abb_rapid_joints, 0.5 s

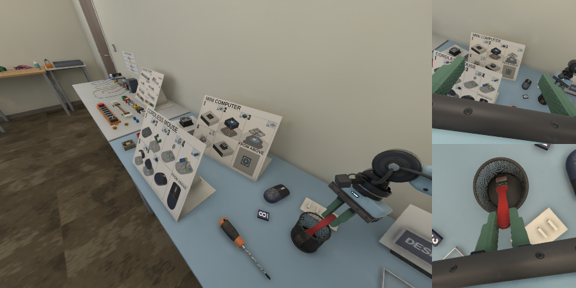R joints 109 62 -92 104 -74 78 -75, 458 -287 114, -14 32 -94, 92 40 0, 17. L joints 54 115 39 134 -65 55 41, 317 228 582, 87 -38 -32, -42 -90 -6, 110. Torso joints 427. Base. Camera 189 11 551, 79 10 -60, 13 -99 0
T_ROB_R: MoveAbsJ [108.8,62.4,-91.6,103.7,-74.5,78.4,-74.8], vmax, fine, tool0;
T_ROB_R: g_MoveTo 17.5;
T_ROB_L: MoveAbsJ [54.1,114.8,38.5,134.3,-65.0,55.3,41.0], vmax, fine, tool0;
T_ROB_L: g_MoveTo 110.0;
Set_torso [426.9];
Set_base [0.0,0.0,0.0];

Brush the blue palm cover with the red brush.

T_ROB_R: MoveAbsJ [112.5,63.4,-88.6,101.5,-71.3,84.8,-76.1], vmax, fine, tool0;
T_ROB_R: g_MoveTo 0.4;
